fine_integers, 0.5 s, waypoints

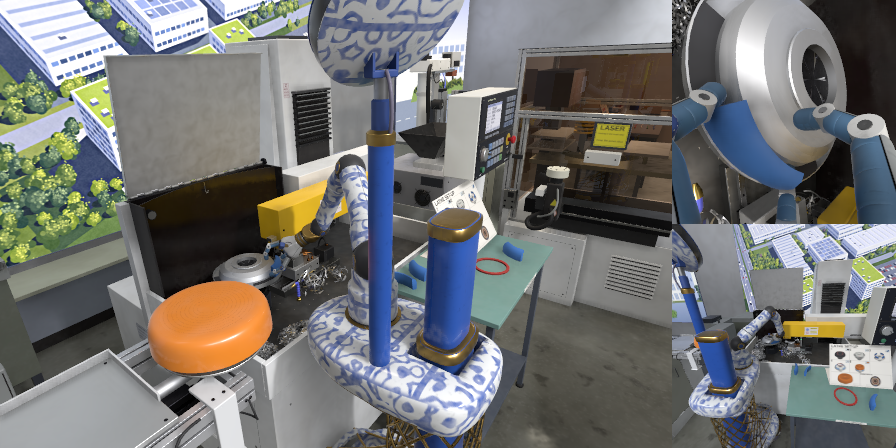R 626 -120 216, 66 49 -57, 75 -54 40, 78, tips 0 -62 146, 16 9 141, -51 34 145. Base. Camera -487 817 947, 59 -72 -38, -78 -62 -4
62646,-11975,21576,-22922,-14797,-14242,7815,0,-6227,14597,1581,878,14102,-5062,3381,14531,0,0,0

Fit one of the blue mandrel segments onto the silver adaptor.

63530,-13030,21304,-21195,-16169,-13746,6296,100,-3641,14577,1608,891,14116,-2519,-234,14026,-3,0,1
